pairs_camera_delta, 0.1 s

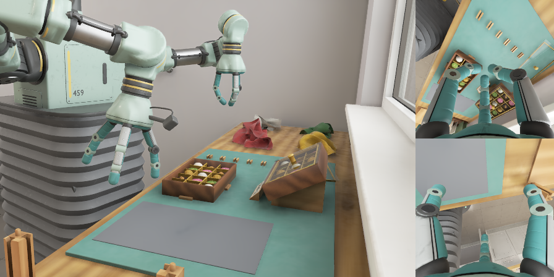R -176 60 755, -23 97 8, -78 -14 -61, 142, tips 0 -82 147, 71 41 147, -71 41 147. L 70 -123 1242, -4 97 22, 64 -15 76, 15, tips 0 15 147, 14 -8 147, -13 -8 147. Base. Camera 384, 4 -97 -22

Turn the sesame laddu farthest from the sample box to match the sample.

R: position x=+0 y=+0 z=+0 rotation rx=+0.0 ry=+0.0 rz=+0.1 thumb thumb_x=+0 thumb_y=+0 thumb_z=+0 index index_x=+0 index_y=+0 index_z=+0 middle middle_x=+0 middle_y=+0 middle_z=+0 | L: position x=+0 y=+0 z=+0 grip=+1 thumb thumb_x=+0 thumb_y=+1 thumb_z=+0 index index_x=-1 index_y=+1 index_z=+0 middle middle_x=+1 middle_y=+1 middle_z=+0 | base forward=+1 left=+2 turn_left=-1.9
